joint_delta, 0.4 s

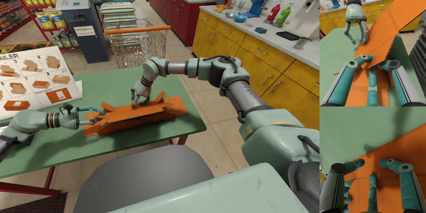R joints 84 23 -97 82 -99 65 11, 564 1 45, 5 46 -89, -89 -38 -24, 42, tips 0 -30 147, 22 13 144, -26 15 146. L joints 34 55 -39 103 -78 64 -152, 469 165 96, 15 -91 -37, -91 -28 31, 0, tips 0 6 145, 10 -2 147, -4 -2 145. Torso joints 318. Base. Camera 97 -18 548, 62 -16 -77, -25 -97 0

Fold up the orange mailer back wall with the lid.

R477502500497501485498529i534528503m500500500 L502501501500500500503536t500475482i464518469m530517472
